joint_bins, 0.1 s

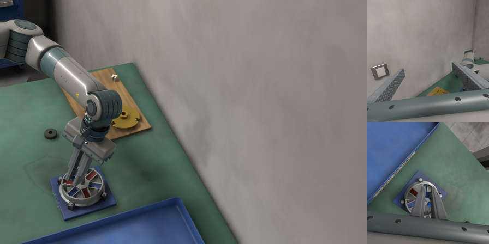R joints 69 -2 85 92 -86 -100 -109, 440 -571 104, -30 8 -95, -30 94 17, 13. L joints 37 13 -17 138 -129 73 10, 559 -12 463, 55 -83 -7, -83 -55 6, 128. Torso joints 815. Camera 18 -1344 1222, 51 49 -71, 77 -63 12

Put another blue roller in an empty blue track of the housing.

127 128 129 127 129 129 129 16 128 128 128 128 128 128 128 255 128
